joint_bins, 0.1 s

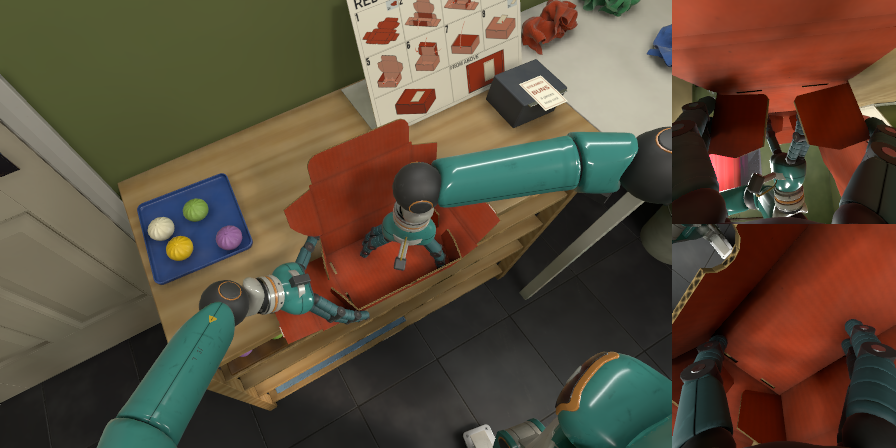R joints 92 16 -82 67 83 -79 15, 481 65 817, 0 -1 -100, 57 82 0, 126, tips 0 -74 146, 12 74 147, -12 74 147. L joints 60 71 -74 89 -29 43 -16, 476 193 835, 10 -82 -56, 99 3 13, 126, tips 0 92 133, 12 -78 143, -12 -82 141. Torso joints 468. Base. Camera 217 269 1531, 46 -13 -88, -36 -93 -5

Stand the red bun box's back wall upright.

128 128 128 128 128 128 128 233 128 128 128 128 128 128 128 128 128 128 128 128 128 128 128 128 255 128 127 129 128 131 129 128 128 128 128 128 128 128
